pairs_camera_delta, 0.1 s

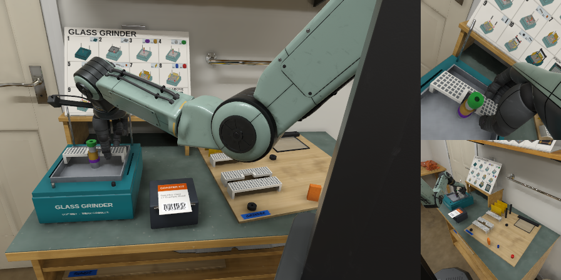R -286 23 769, -8 89 44, -11 -45 89, 35, tips 19 28 149, 31 81 150, 8 82 149, -13 52 67. Base. Camera 509, 5 -90 -44

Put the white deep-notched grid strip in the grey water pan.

position x=+0 y=+5 z=+2 rotation rx=+0.0 ry=+0.0 rz=+0.1 grip=-15 thumb thumb_x=+2 thumb_y=+19 thumb_z=-4 index index_x=-1 index_y=-11 index_z=-3 middle middle_x=+0 middle_y=-7 middle_z=-3 ring ring_x=+0 ring_y=+0 ring_z=+0 | base forward=+0 left=+0 turn_left=+0.0
